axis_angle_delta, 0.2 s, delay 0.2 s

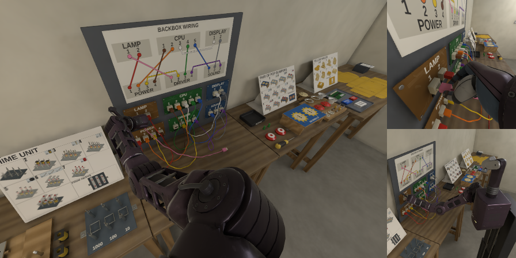R 580 -507 1120, 53 -43 -73, -58 -81 6, 7, tips 13 25 104, 13 52 105, 6 38 53, -8 36 47, -18 35 43. Base. Head -65 43. Camera 85 -77 1629, 31 -66 -68, -90 -43 0

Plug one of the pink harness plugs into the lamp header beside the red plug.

position: 0.2 -0.1 -0.4; rotation: -0.51 -0.74 -0.44 2.8; gripper: 0.0; thumb: 0.6 3.6 -1.9; index: 0.8 -3.5 -2.2; middle: 0.0 0.0 0.0; ring: 0.0 0.0 0.0; little: 0.0 0.0 0.0
base: 0.0 0.0 0.0
